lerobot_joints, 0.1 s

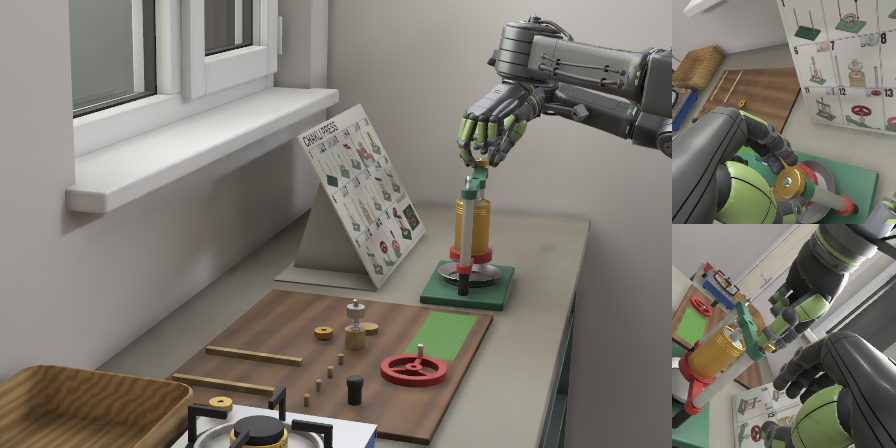R joints 53 31 -32 64 116 -84 -85, 554 -134 207, 11 59 -80, -15 80 58, 30, tips 15 25 124, 21 69 125, 4 70 125, -12 70 122, -28 72 109. L joints 95 -8 -96 64 71 -114 135, 521 -26 218, 1 1 -100, -37 -93 -2, 27, tips 15 -26 125, 24 -68 126, 7 -68 125, -10 -40 66, -21 -39 59. Torso joints 409. Base. Camera -393 1657 588, 57 -78 -25, -80 -60 2
{"right_j1.pos": 53.1, "right_j2.pos": 30.6, "right_j3.pos": -32.3, "right_j4.pos": 63.7, "right_j5.pos": 115.6, "right_j6.pos": -83.5, "right_j7.pos": -84.8, "right_grip.pos": 31, "right_thumb_x.pos": 15.1, "right_thumb_y.pos": 24.5, "right_thumb_z.pos": 124.3, "right_index_x.pos": 21.1, "right_index_y.pos": 69.3, "right_index_z.pos": 125.2, "right_middle_x.pos": 4.1, "right_middle_y.pos": 69.7, "right_middle_z.pos": 125.2, "right_ring_x.pos": -12.4, "right_ring_y.pos": 70.1, "right_ring_z.pos": 121.8, "right_little_x.pos": -27.7, "right_little_y.pos": 72.0, "right_little_z.pos": 109.2, "left_j1.pos": 94.8, "left_j2.pos": -8.4, "left_j3.pos": -96.2, "left_j4.pos": 63.6, "left_j5.pos": 71.2, "left_j6.pos": -114.1, "left_j7.pos": 135.5, "left_grip.pos": 28, "left_thumb_x.pos": 15.0, "left_thumb_y.pos": -25.7, "left_thumb_z.pos": 124.6, "left_index_x.pos": 24.2, "left_index_y.pos": -68.1, "left_index_z.pos": 125.5, "left_middle_x.pos": 6.7, "left_middle_y.pos": -67.9, "left_middle_z.pos": 125.1, "left_ring_x.pos": -9.8, "left_ring_y.pos": -40.3, "left_ring_z.pos": 65.9, "left_little_x.pos": -21.5, "left_little_y.pos": -38.8, "left_little_z.pos": 59.4, "t1.pos": 409.2, "forward.pos": 0.0, "left.pos": 0.0, "turn_left.pos": 0.0}

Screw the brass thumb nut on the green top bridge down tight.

{"right_j1.pos": 53.1, "right_j2.pos": 30.6, "right_j3.pos": -32.2, "right_j4.pos": 63.6, "right_j5.pos": 115.7, "right_j6.pos": -83.5, "right_j7.pos": -84.8, "right_grip.pos": 32, "right_thumb_x.pos": 15.1, "right_thumb_y.pos": 24.7, "right_thumb_z.pos": 124.3, "right_index_x.pos": 21.2, "right_index_y.pos": 70.0, "right_index_z.pos": 125.0, "right_middle_x.pos": 4.4, "right_middle_y.pos": 69.9, "right_middle_z.pos": 125.0, "right_ring_x.pos": -12.5, "right_ring_y.pos": 70.0, "right_ring_z.pos": 121.8, "right_little_x.pos": -27.7, "right_little_y.pos": 71.9, "right_little_z.pos": 109.2, "left_j1.pos": 94.9, "left_j2.pos": -8.3, "left_j3.pos": -96.2, "left_j4.pos": 63.6, "left_j5.pos": 71.1, "left_j6.pos": -114.0, "left_j7.pos": 135.1, "left_grip.pos": 27, "left_thumb_x.pos": 15.0, "left_thumb_y.pos": -27.6, "left_thumb_z.pos": 124.6, "left_index_x.pos": 23.7, "left_index_y.pos": -66.1, "left_index_z.pos": 125.5, "left_middle_x.pos": 6.7, "left_middle_y.pos": -66.4, "left_middle_z.pos": 125.1, "left_ring_x.pos": -9.8, "left_ring_y.pos": -40.2, "left_ring_z.pos": 65.9, "left_little_x.pos": -21.4, "left_little_y.pos": -39.1, "left_little_z.pos": 59.1, "t1.pos": 409.3, "forward.pos": -0.1, "left.pos": 0.0, "turn_left.pos": 0.0}
